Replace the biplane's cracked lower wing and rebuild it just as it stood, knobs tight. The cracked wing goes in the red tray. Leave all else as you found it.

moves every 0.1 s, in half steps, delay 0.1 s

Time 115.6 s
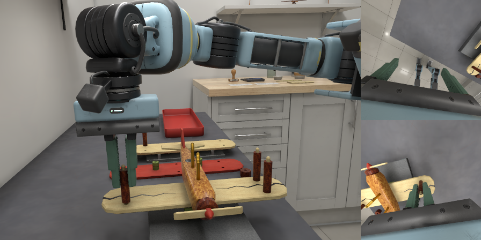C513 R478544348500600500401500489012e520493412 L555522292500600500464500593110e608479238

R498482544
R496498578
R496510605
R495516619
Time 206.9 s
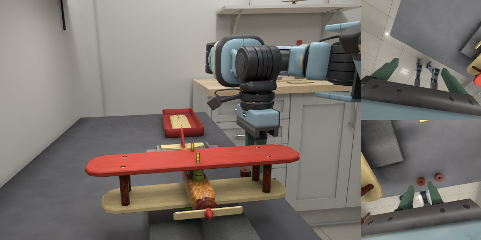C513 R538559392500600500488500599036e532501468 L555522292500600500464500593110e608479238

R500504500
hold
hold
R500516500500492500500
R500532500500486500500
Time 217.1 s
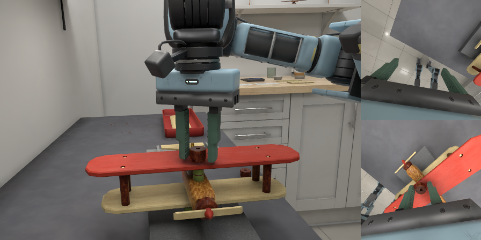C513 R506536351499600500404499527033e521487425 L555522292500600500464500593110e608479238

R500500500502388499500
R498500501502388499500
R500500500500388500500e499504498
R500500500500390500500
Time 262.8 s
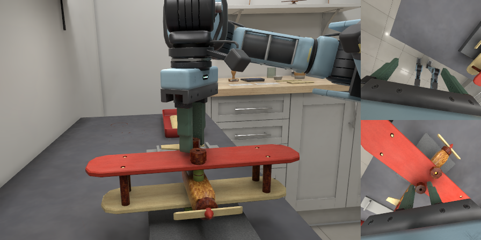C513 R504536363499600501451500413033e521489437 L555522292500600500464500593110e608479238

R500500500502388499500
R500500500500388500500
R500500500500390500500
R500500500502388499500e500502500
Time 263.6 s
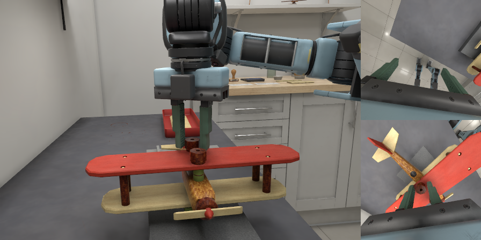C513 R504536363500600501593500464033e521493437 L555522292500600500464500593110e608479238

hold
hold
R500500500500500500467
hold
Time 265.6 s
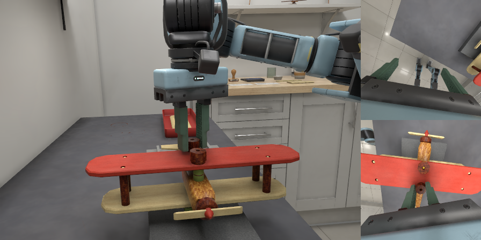C513 R504536363500600500406500465024e522487437 L555522292500600500464500593110e608479238

R500500500501610502500e504486502
R500500500501612502500
R498500501500612500500
R498500501500612503500
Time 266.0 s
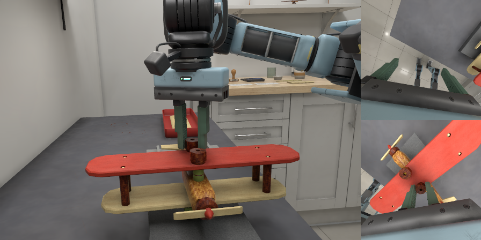C513 R504536363500600500412500547024e522485437 L555522292500600500464500593110e608479238

R498500501500610503500e504482499
R500500500500610500500
R500500500500612500500
R498500501500610500500
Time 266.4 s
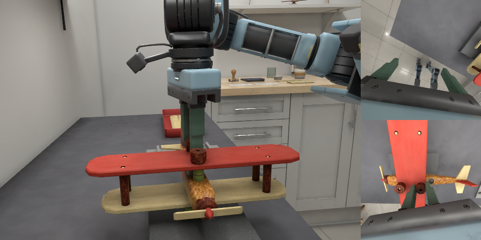C513 R504536363500600500476499597024e523482437 L555522292500600500464500593110e608479238

R498500501500612500500e506480498
R498500501500612500500
R498500501501612502500
R498500501501610502500
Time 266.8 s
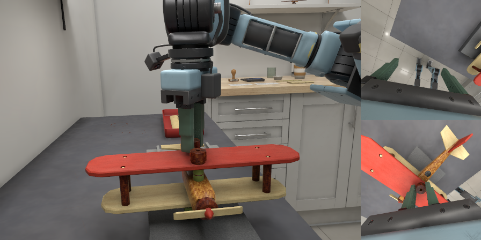C513 R504536363500600501557499582024e524479437 L555522292500600500464500593110e608479238

R498500501498586501500
R498500501498542501500
hold
hold
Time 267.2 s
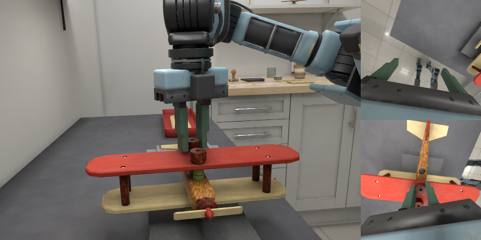C513 R504536363500600500589500545024e525477437 L555522292500600500464500593110e608479238

R498500501501500502510
R498500501501500502509
hold
hold
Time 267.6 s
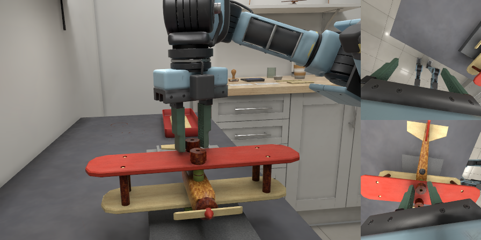C513 R504536363500600501589500545033e525477437 L555522292500600500464500593110e608479238

R500500500500492500500
R500500500500452500500
R500500500500410500500e497508500
R502500499502394499500
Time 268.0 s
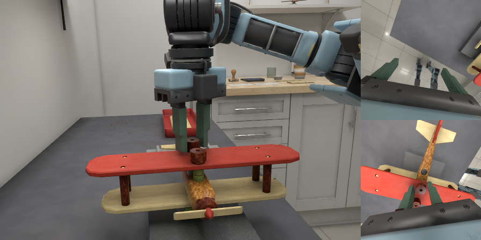C513 R504536363499600501575500566033e524478437 L555522292500600500464500593110e608479238

R502500499502390499500
R500502500500390500500
R498500501500390500500e496514501
R500500500500388500500
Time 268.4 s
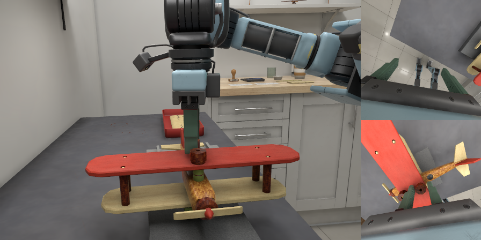C513 R504536363499600501502499600033e523481437 L555522292500600500464500593110e608479238

R502500499502388499500e497510500
R500500500502390499500
R499500498500390500500
R500500500500388500500e497510500
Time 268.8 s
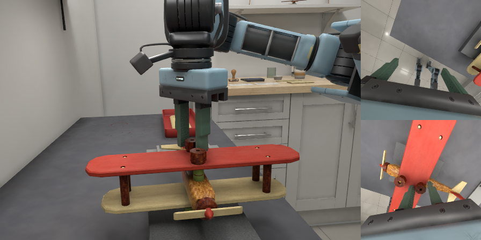C513 R504536363499600501434499575033e523484437 L555522292500600500464500593110e608479238

R500500500502388499500
R500500500500388500500
R500502500499390498500e498510504
R500500500502390499500
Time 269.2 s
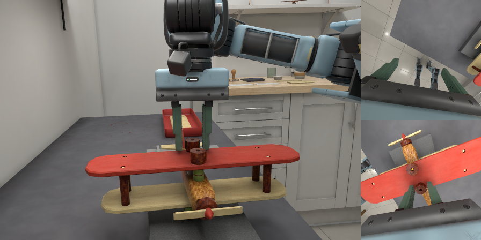C513 R504536363499600500401499489033e522487437 L555522292500600500464500593110e608479238

R500500500502390499500
R500500500500388500500
R500500500500390500500e500504503
R501500502500390500500
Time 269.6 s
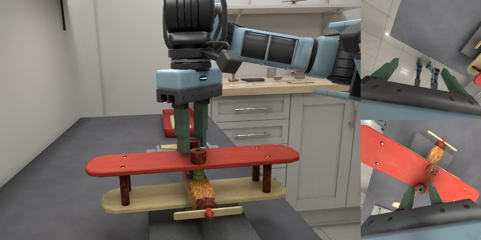C513 R504536363499600500442500418033e521489437 L555522292500600500464500593110e608479238

R500500500500388500500
R500500500502388499500
R500500500502390499500
R500500500500390500500e499506498
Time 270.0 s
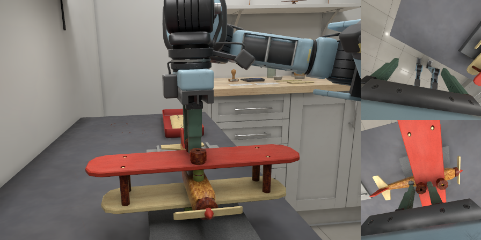C513 R504536363500600500523500403033e521491437 L555522292500600500464500593110e608479238

R500500500500390500500
R500500500500390500500
R500500500500396500500e500502500
R500500500500434500500
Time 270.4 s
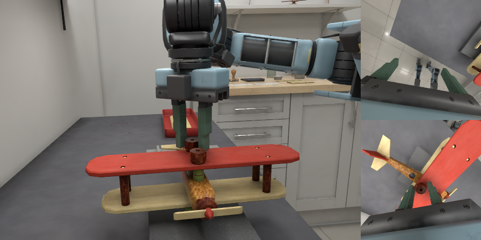C513 R504536363500600500587500451033e521493437 L555522292500600500464500593110e608479238

hold
hold
hold
R500500500500500500467
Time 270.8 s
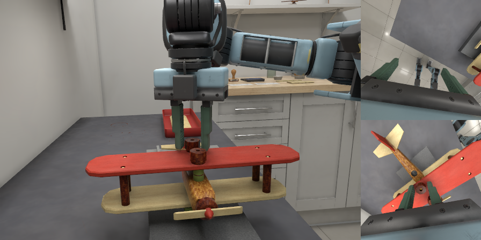C513 R504536363500600500595500469033e521493437 L555522292500600500464500593110e608479238

hold
hold
hold
R500500500500526500500
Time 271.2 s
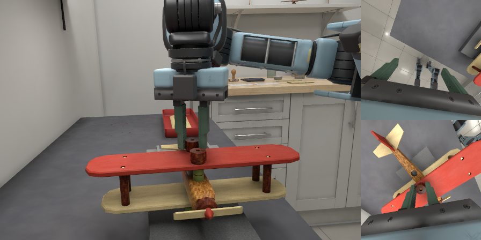C513 R504536363500600500595500469025e521493437 L555522292500600500464500593110e608479238

R500500500500572500500
R500500500500602500500
R500500500500610500500e502490499
R500500500500612500500
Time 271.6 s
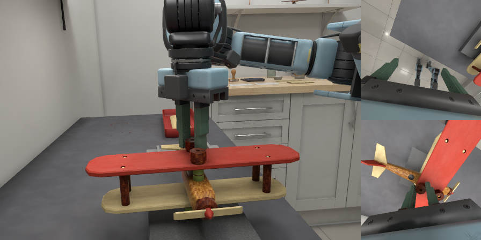C513 R504536363500600500564500423025e521492437 L555522292500600500464500593110e608479238

R500500500500614500500
R500500500500612500500e502490499
R498500501500612500500
R498500501500612500500
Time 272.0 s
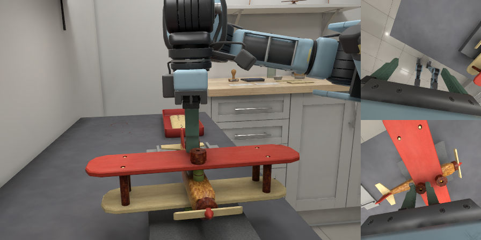C513 R504536363500600500483500401025e521490437 L555522292500600500464500593110e608479238

R498500501500612500500e502490499
R498500501500612500500
R498500501501614502500
R498500501501614502500e503484497
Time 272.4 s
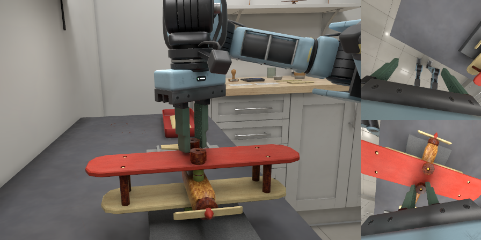C513 R504536363500600500415500448025e522488437 L555522292500600500464500593110e608479238

R498500501498614501500
R498500501500612503500
R498500501501612502500
R498500501501612502500e504482499
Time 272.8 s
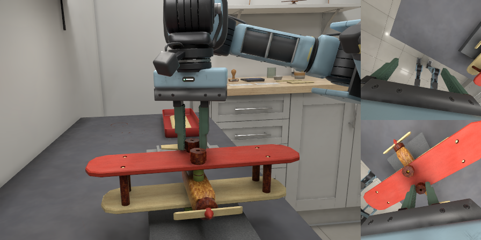C513 R504536363500600500402500521025e522486437 L555522292500600500464500593110e608479238

R498500501501612502500
R498500501501612502500
R498500501500612503500
R498500501500612503500e504484499
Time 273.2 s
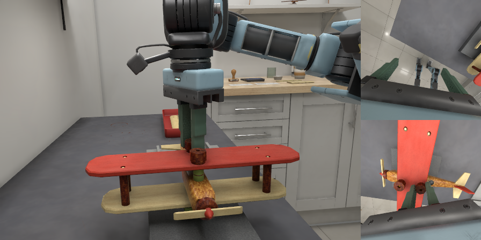C513 R504536363500600500461500592025e523483437 L555522292500600500464500593110e608479238

R500500500501612502500
R500500500500588500500
R500500500500540500500
hold
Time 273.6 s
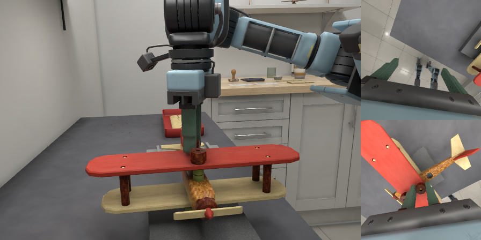C513 R504536363500600501530500595025e524481437 L555522292500600500464500593110e608479238

hold
R500500500500500500510
R500500500500500500508
hold
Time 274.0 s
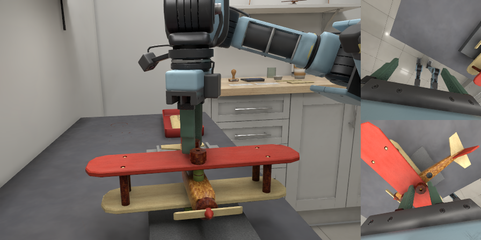C513 R504536363500600500531500595034e524481437 L555522292500600500464500593110e608479238

hold
R500500500500492500500
R500500500500452500500
R500500500500410500500e498506501
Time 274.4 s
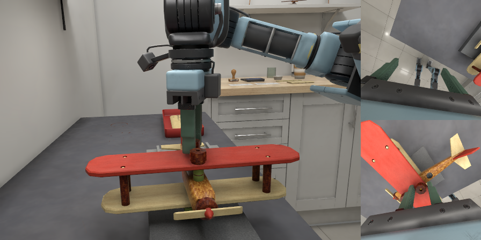C513 R504536363499600500524500597033e524481437 L555522292500600500464500593110e608479238

R500500500502392499500
R500500500502388499500
R500502500500388500500
R500500500500388500500e498510504
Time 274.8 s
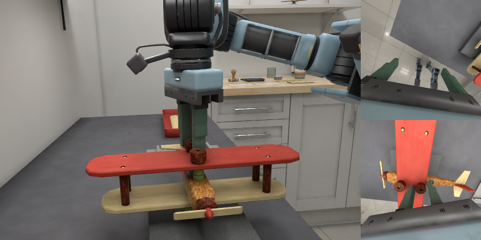C513 R504536363500600501455499589033e523483437 L555522292500600500464500593110e608479238

R500500500500388500500
R500500500500386500500
R500500500500388500500e498508501
R500500500502388499500
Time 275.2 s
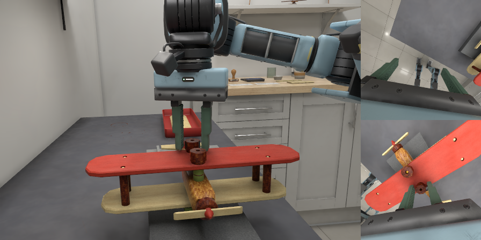C513 R504536363499600500403499525033e522486437 L555522292500600500464500593110e608479238

R500500500502388499500
R500500500500388500500
R500500500500388500500e498508501
R500500500500388500500
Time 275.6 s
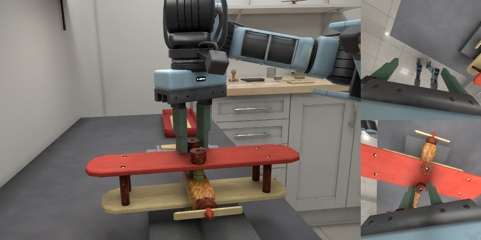C513 R504536363499600500424500434033e522489437 L555522292500600500464500593110e608479238

R500500500502388499500
R500502500502388499500e499506498
R500502500500386500500
R500498500500386500500
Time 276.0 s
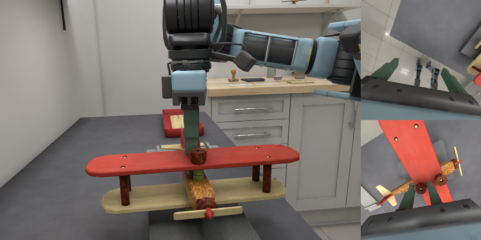C513 R504537363500600501500501400033e521490437 L555522292500600500464500593110e608479238

R500500500500388500500
R500500500502388499500e500502500
R500500500502388499500
R500498500500396500500
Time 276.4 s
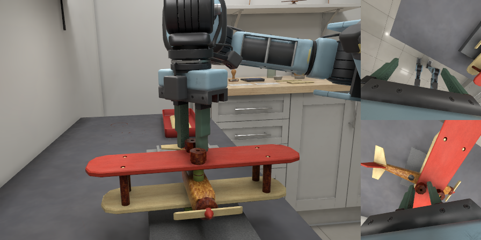C513 R504536363500600501576501435033e521492437 L555522292500600500464500593110e608479238

R500500500500436500500
R500500500500476500500
hold
hold
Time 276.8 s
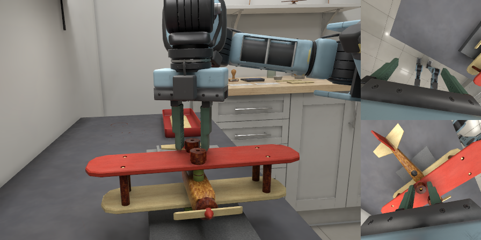C513 R504536363500600501595500469033e521493437 L555522292500600500464500593110e608479238

R500502500500502500467
hold
hold
hold
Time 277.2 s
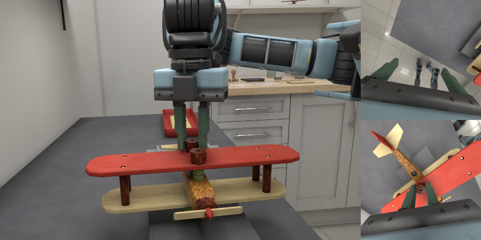C513 R504536363500600501595500469025e521493437 L555522292500600500464500593110e608479238

R500500500500508500500
R500500500500548500500
R500500500500592500500
R500500500500610500500e503488503
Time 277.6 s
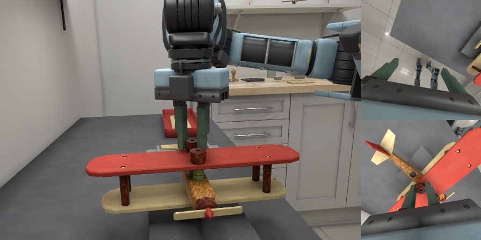C513 R504536363500600501584500446025e521493437 L555522292500600500464500593110e608479238

R500500500500614500500
R500500500500614500500
R500500500500614500500
R500500500500614500500e503490503
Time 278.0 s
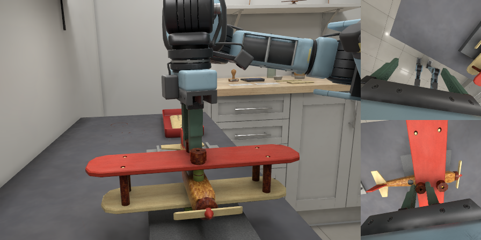C513 R504536363500600501513501401025e521491437 L555522292500600500464500593110e608479238

R500500500500614500500
R500500500500616503500
R500500500500614503500e503486500
R500500500500614500500
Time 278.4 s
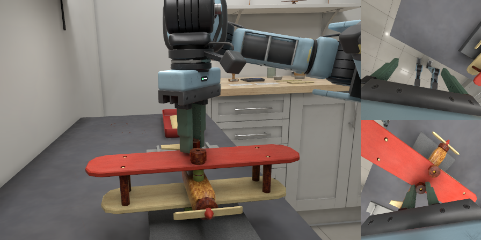C513 R504536363499600501432500426025e521490437 L555522292500600500464500593110e608479238

R500500500500614500500
R500500500498614501500e503486500
R500500500498614501500
R500500500498616501500
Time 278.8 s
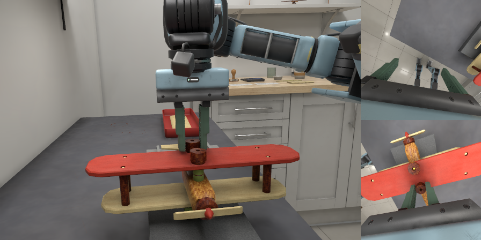C513 R504536363500600501400500504025e522487437 L555522292500600500464500593110e608479238

R500500500498614501500
R500500500498614501500e504482499
R498500501501616502500
R498500501501616502500
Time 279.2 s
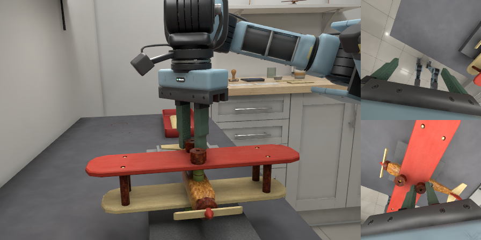C513 R504537363500600500439500579025e523484437 L555522292500600500464500593110e608479238

R498500501501614502500
R498500501501614502500
R498500501501614502500e506480498
R498500501501614502500
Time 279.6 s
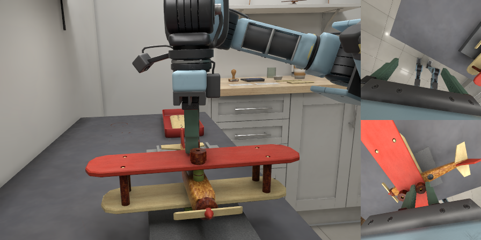C513 R504537363500600501521499598025e523482437 L555522292500600500464500593110e608479238

R498500501501616502500
R500500500500616500500
R500500500498608501500
R500500500498568501500e504486499
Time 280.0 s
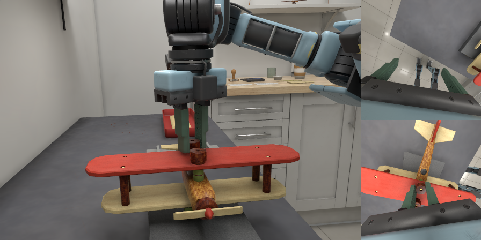C513 R504537363500600501582500557025e524478437 L555522292500600500464500593110e608479238

R500500500500526500500
hold
hold
R500500500500502500511
hold
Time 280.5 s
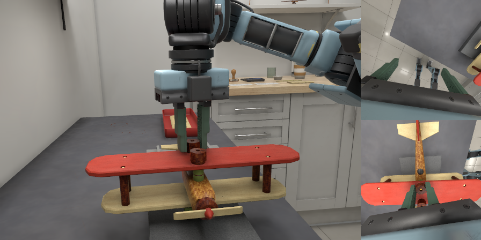C513 R504537363500600501595500530025e525477437 L555522292500600500464500593110e608479238

hold
hold
R500496500
R500478500
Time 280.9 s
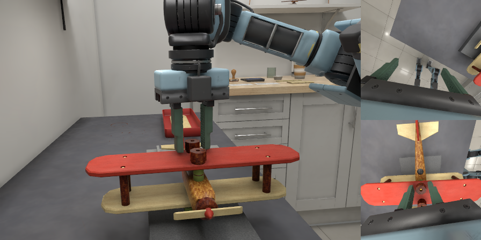C513 R504537363500600501596500529036e525476437 L555522292500600500464500593110e608479238

R503458500500500500514
R524444506
R546440513
R575452522
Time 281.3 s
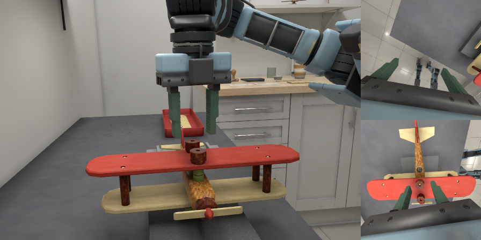C513 R506529364499600501596500529050e526473437 L555522292500600500464500593110e608479238

R592468526
R576480524e519478531
R551488516
R525496507
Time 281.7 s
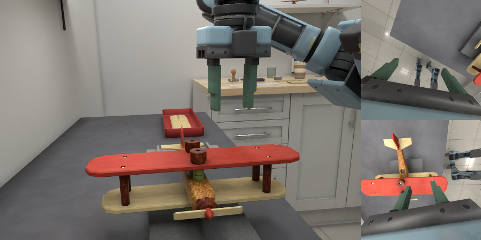C513 R523520369499600501596501529050e531468445 L555522292500600500464500593110e608479238

hold
hold
hold
hold
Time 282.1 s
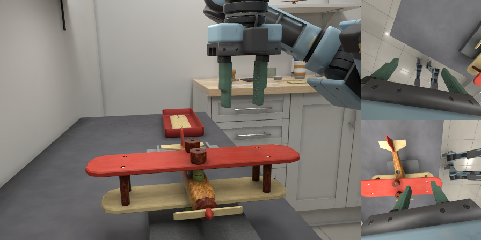C513 R526520370499600501596500529050e531467446 L555522292500600500464500593110e608479238

hold
hold
hold
hold
